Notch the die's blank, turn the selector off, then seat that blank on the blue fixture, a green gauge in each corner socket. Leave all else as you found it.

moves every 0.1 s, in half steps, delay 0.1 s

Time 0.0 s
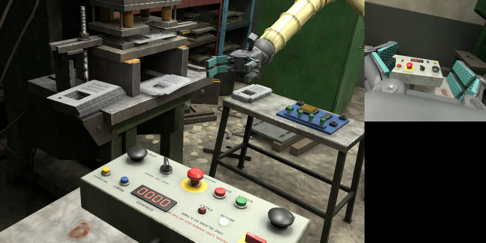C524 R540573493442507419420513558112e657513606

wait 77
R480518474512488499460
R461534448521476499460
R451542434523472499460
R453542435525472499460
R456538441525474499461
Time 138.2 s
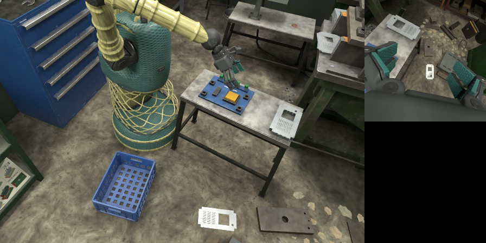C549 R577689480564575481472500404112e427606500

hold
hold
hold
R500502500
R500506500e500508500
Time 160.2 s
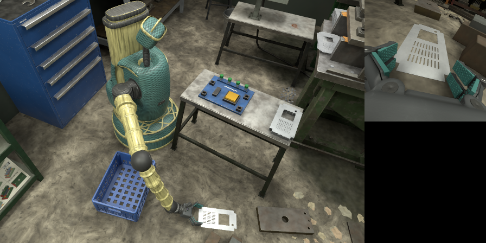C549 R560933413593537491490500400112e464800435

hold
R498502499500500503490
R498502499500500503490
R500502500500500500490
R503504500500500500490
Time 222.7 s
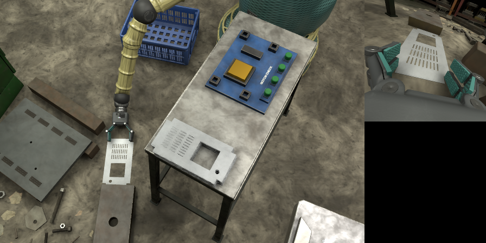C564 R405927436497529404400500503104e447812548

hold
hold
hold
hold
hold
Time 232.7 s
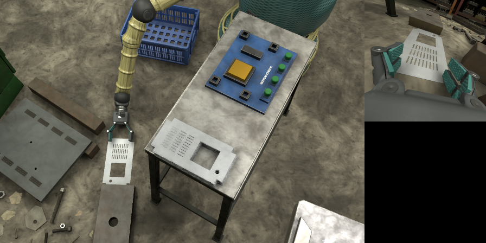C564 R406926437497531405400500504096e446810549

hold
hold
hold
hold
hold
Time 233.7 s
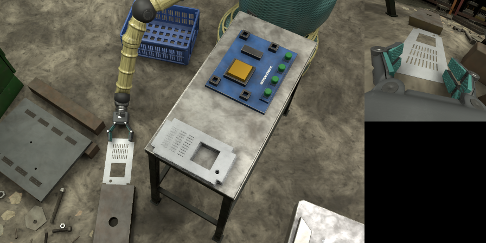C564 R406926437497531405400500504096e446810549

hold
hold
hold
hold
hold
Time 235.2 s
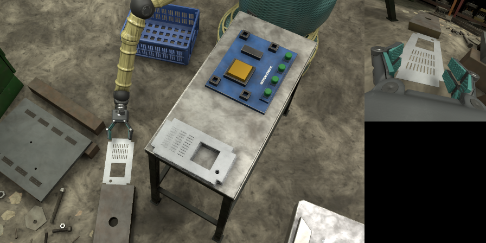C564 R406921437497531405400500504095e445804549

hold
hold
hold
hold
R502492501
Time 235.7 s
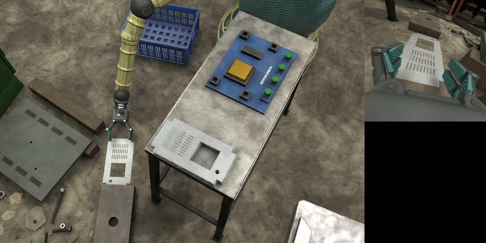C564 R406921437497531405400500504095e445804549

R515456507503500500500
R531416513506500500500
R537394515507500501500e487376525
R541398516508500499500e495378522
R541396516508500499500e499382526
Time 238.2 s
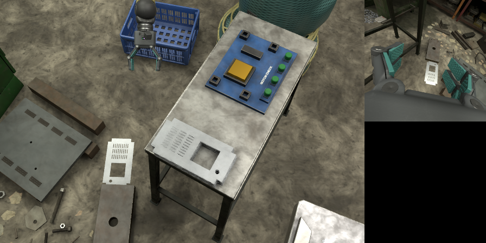C564 R453794458496556418400500505095e469698606

R545402515507498501500e486518566
R547410513506496500500e493512549
R552416510508494499500e500504534
R559424505508494499500e504496519
R566430503507492501500e508494509
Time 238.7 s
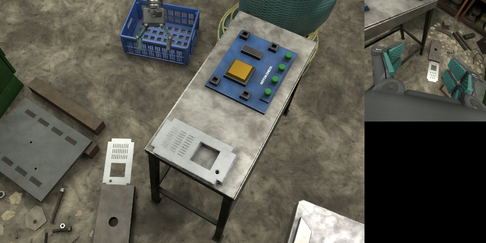C564 R466769462497562422400499504095e468699622

R570440501509490502500e510490501
R577446499510488501500e511490493
R582456493510486501500
R587462493509484502500
R594470491510482503500
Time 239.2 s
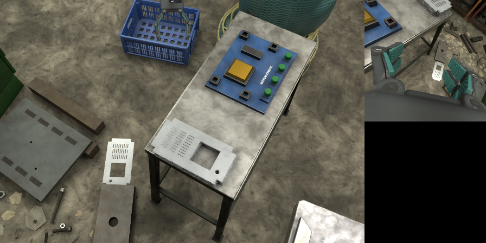C564 R485753462503568427400498494095e471696622

R598476489512482502500
R604482486512480502500
R607488485510478503500e517484449
R608490484510478503500e521482444
R612490482512478502500e520486439
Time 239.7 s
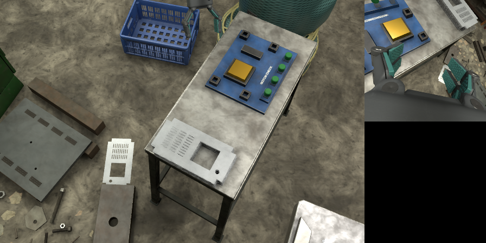C564 R512747458513575436403496477095e475692612

R608492484512476502500e520488436
R608492484510476503500e523488436
R611490484510478503500
R609490485512478502500
R609490485512478502500e517506420
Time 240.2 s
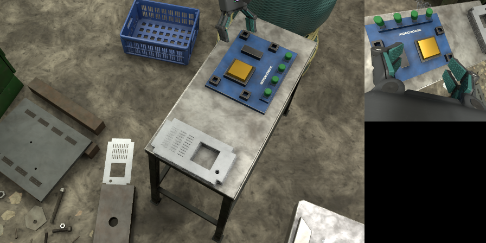C564 R543744454522582448410496456095e483687594

R608492484512478502500e513514414
R608492484512478502500e524508413
R599490485510480503500
R563494490506488502500
hold
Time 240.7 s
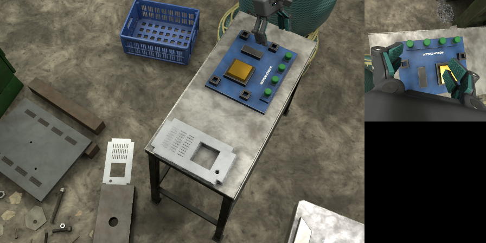C564 R572741449528588462421499439095e490687572

hold
hold
R500500500
hold
hold
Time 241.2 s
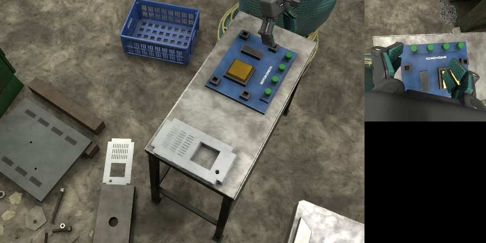C564 R574741449529588463422500438095e491687570

hold
hold
R514512496508492509460
R526524494516484519460
R535530490520482522460
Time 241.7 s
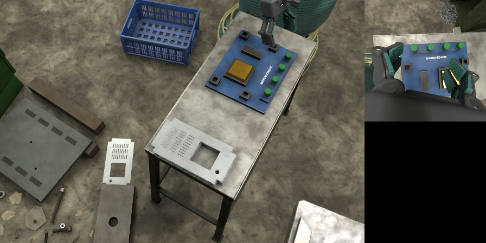C564 R575742449528590466423499436090e492687568

R531526495520484522474
R532526493520484522500
R532526493520482522500
R532526493519482524500
R532528493519484524500
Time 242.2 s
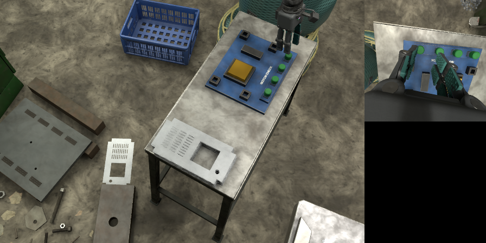C564 R584749447512599488435498424042e507687552

R529526493519484521500
R525526492517486520500e563506456
R519528496513490516500e551504467
R515530497508492509500e531506476
R504534498
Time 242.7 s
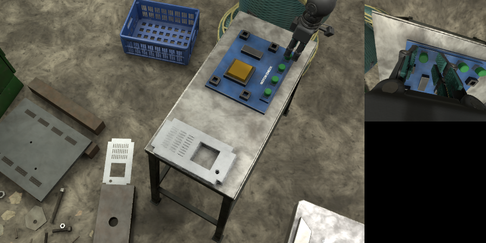C564 R591757445493600504447500415042e523689539

R501534498
R500532500499500502500
R500530500
R500518500500500500500
hold
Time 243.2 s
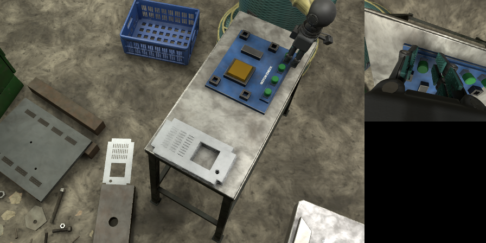C564 R592766445491599505448500414042e524691536

hold
hold
hold
hold
hold
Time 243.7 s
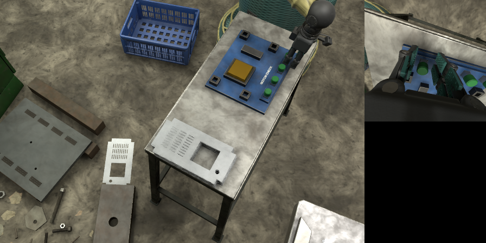C564 R592767444492599505448500414042e523691535

hold
R499470502498490512500
R497442500495478522500
R500446500492474525500
R497466500494474526500
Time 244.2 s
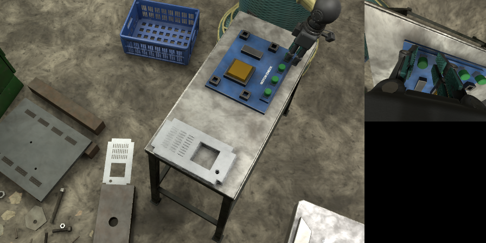C564 R592760445484599503456495411042e527688537

R497484503494474526500
R497494503494474526500
R496498505494474526500e533480520
R499498504494474526500
R496496505493474523500
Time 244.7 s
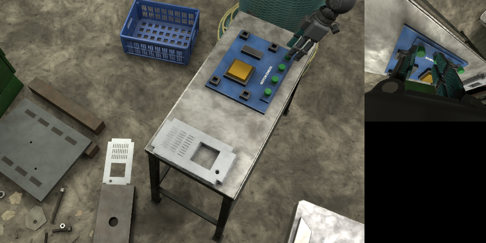C564 R591756445462592490482482403042e536683541

R495498503495476525500
R496496505494476526500
R499498504494474526500e505492510
R497498503493474523500e486502498
R496498502493474523500
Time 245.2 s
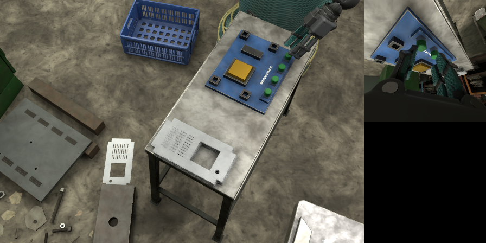C564 R590755446445580474511476404042e541679546

R497496503494474526500e504492514
R499496504494474526500e493498505
R497500503493474523500e480506496
R497498503493474523500
R497498503494476526500
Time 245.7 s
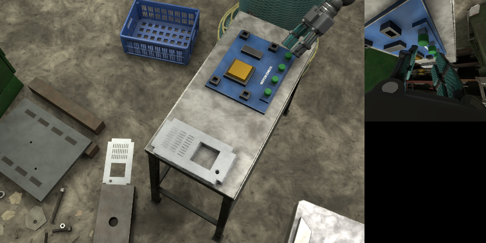C564 R589755447438562453543477413042e537679547

R499498504494476526500
R499498504493474523500e496492517
R496498505493474523500e476502503
R497504503495474525500e468512491
R499512502495474525500
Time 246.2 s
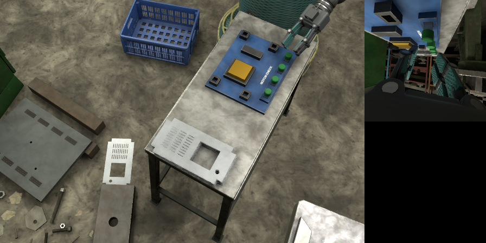C564 R588754448438546436565484426042e536677551

R500522500493476523500e497500500
R502532501492476522500e505500497
R501542498495478522500
R502536501496480520500
R500524500497486513500
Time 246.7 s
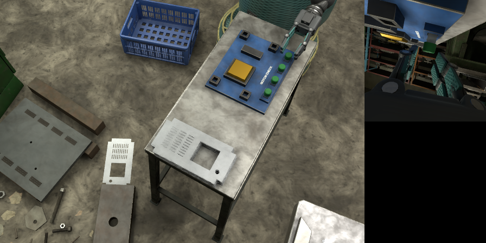C564 R588761448446529421582497443042e535678550

hold
hold
hold
hold
hold
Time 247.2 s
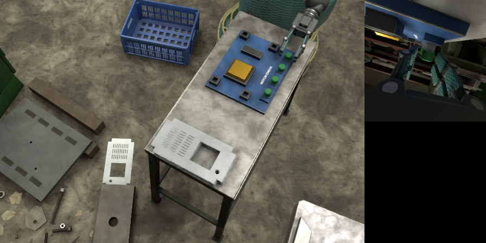C564 R588764448450525417586501448042e536678549

hold
hold
hold
hold
hold
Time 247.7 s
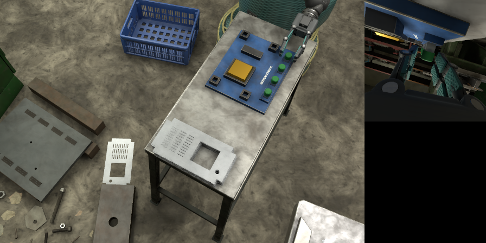C564 R588764448450525417586501448042e536678549

hold
R502500501500500500460
R502500501500500500460
R500500500500500500460
R498500499500500500474
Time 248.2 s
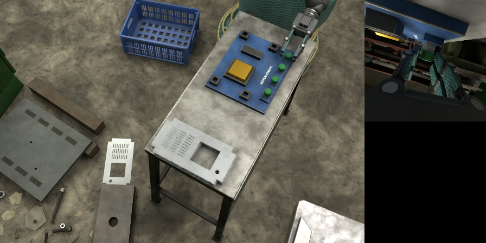C564 R588764448450525417586501448026e536678549

hold
R500500500
R500494500
R501480498
R501458498
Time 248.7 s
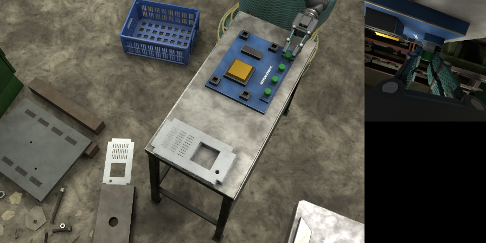C564 R588764448450525417586501448023e536678550

R500434500e456504512
R496420502e437510510
R479426500501504496500e447504523
R459438505502508494500e456498533
R428464507506514490500
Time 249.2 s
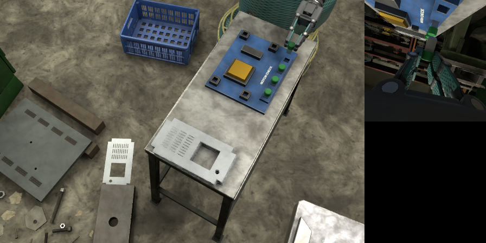C564 R587747448449526418585500447023e526678555

R406486509510518485500
R396496512510520482500
R390498512510522482500
R390498512511522483500
R404498511511518483500e434524525
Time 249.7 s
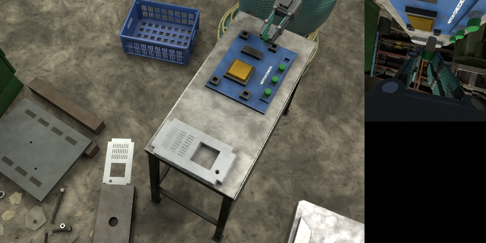C564 R562742451442540429575493434023e507681564

R447500507
R486500501501504498500
hold
R503500500
hold
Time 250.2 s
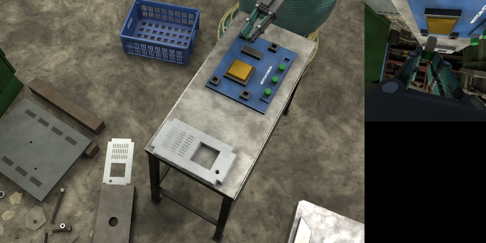C564 R549742453439548437568491427023e499684568

hold
hold
hold
hold
hold
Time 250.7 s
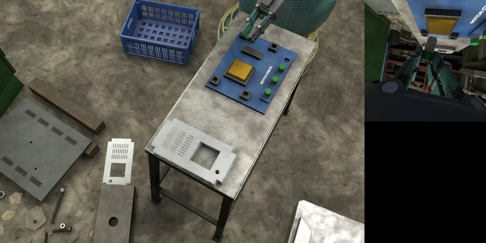C564 R549742453439548437568491428023e499684568

hold
hold
hold
hold
hold
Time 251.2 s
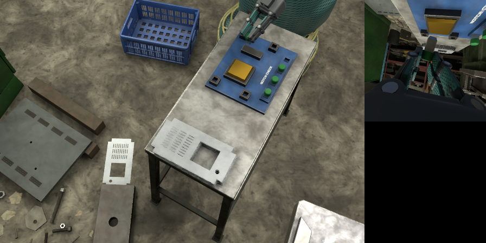C564 R549742453439548437568491428023e499684568

hold
R454498505505508491500
R407498511510518485500
R385498512511520481500
R392498510511520483500
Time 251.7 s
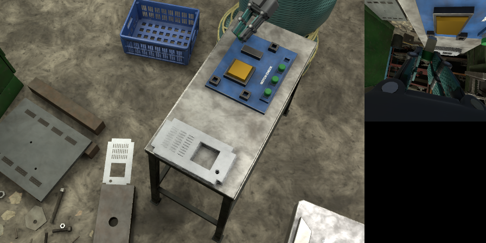C564 R539742454438554443563490423023e493686572

R390498512511522483500e443532528
R392496513511522483500
R390498512513522482500
R392496513511522481500
R390498512510522482500
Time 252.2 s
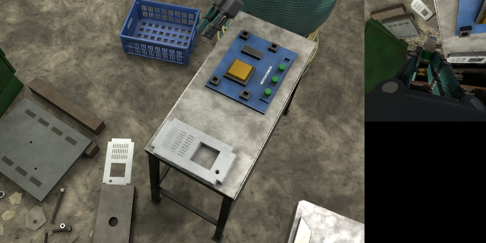C564 R509741457439569461545490411023e478694580

R393498512510520485500
R399502511511520483500
R400508510511520483500
R405516506509518486500
R411522506508516488500
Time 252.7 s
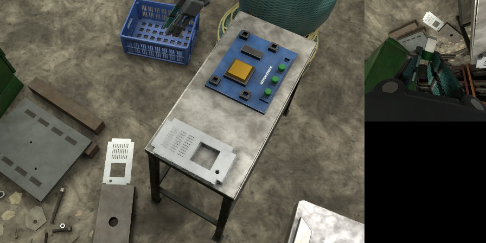C564 R480742461447582480525493404023e468702585

R417532506508514488500
R424538504508512488500e467538496
R426548500505512488500
R433556498503510490500
R442562498505508491500
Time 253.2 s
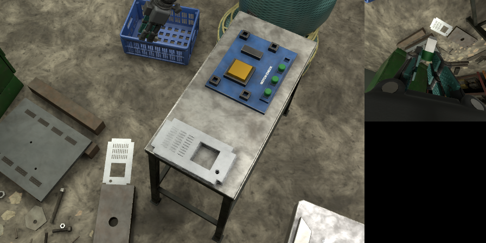C564 R457752462456590492512497401023e459712584

R444572498505508491500
R450580494504506493500
R454586493501504493500
R460594492500502494500
R464600490498502496500
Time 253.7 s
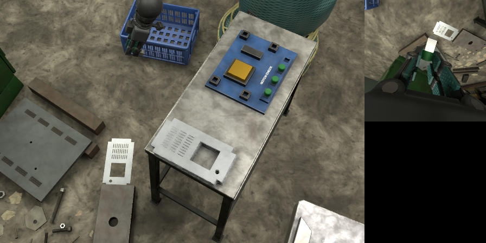C564 R442772461463593498505500400023e452722582

R468600489500502497500
R467602490500502494500
R467602490500502494500e475558489
R467602490500502494500
R467602490500500494500
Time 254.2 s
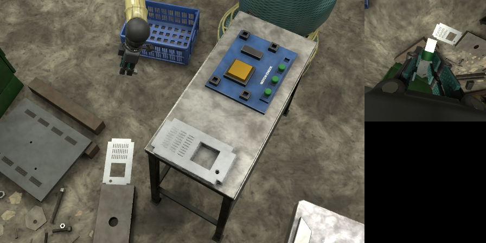C564 R433801458468595499503500400023e445736579

R467600490498500496500
R467602490498502496500
R467604490501502496500
R465604489501502496500
R467602490498500496500
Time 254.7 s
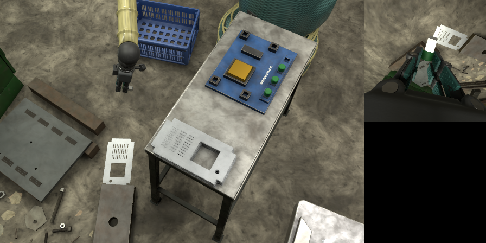C564 R423829456473596500501500400023e441751574

R467602490498500496500
R467602490498502496500e490566481
R466602487500502494500
R466602487
R468600489498502496500
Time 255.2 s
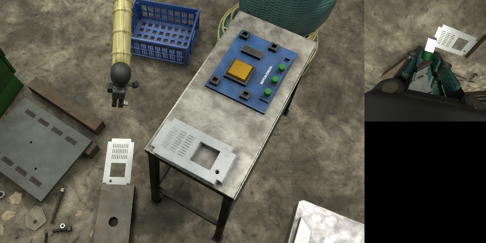C564 R414858453478598500500500400023e438769568

R467600490498502496500
R467600490498500496500
R466602487500500497500
R465600489500502497500
R468602489498502496500
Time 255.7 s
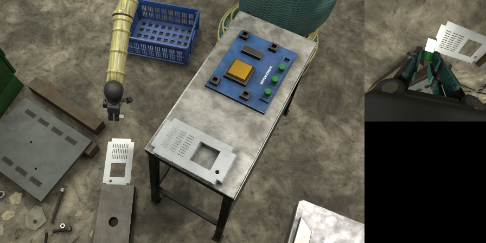C564 R404886450482598500499500400023e439787560

R465602489498502496500
R465602489498502496500
R466602487498500496500
R469594490500500497500
R482560493
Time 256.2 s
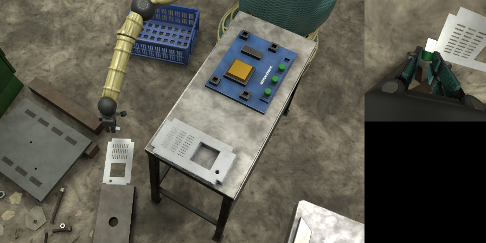C564 R394918447489599500497500400023e449815546

R493516496
R497492497499500502500
hold
hold
hold
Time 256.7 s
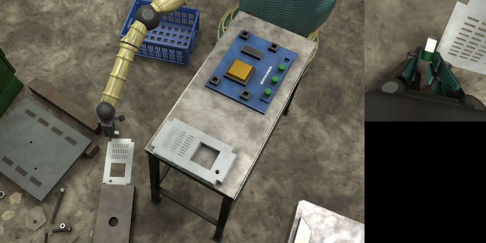C564 R392923447488599500497500400023e450817544

R501498498
hold
hold
hold
hold
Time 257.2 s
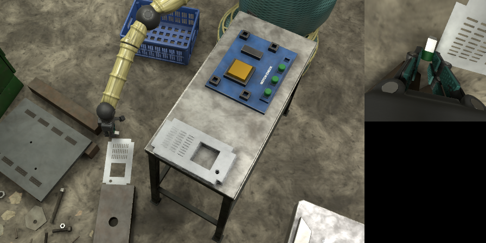C564 R392923447488599500497500400023e450817544

hold
hold
R498506493503500500500
R498512487506502500500
R501516490
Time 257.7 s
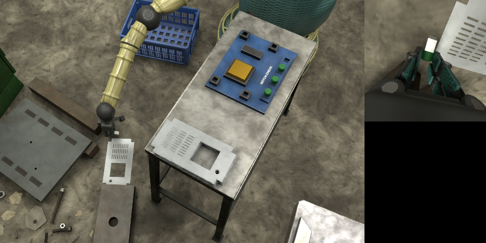C564 R392923446489599501497500400023e452818543

R500514494
R498508496
R501504493
R499504492
R501504490
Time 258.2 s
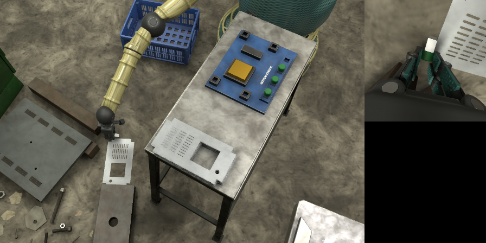C564 R392926444489599503496502400023e456822537

R502504491
R501504490
hold
hold
hold
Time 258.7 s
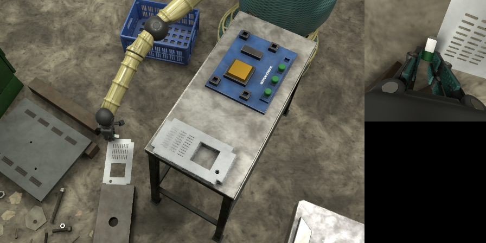C564 R392926443489599504497504400023e460824534

hold
hold
hold
hold
hold
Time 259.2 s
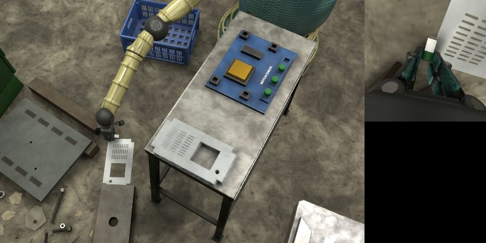C564 R392926443489599504497504400023e460824534

hold
hold
hold
hold
hold
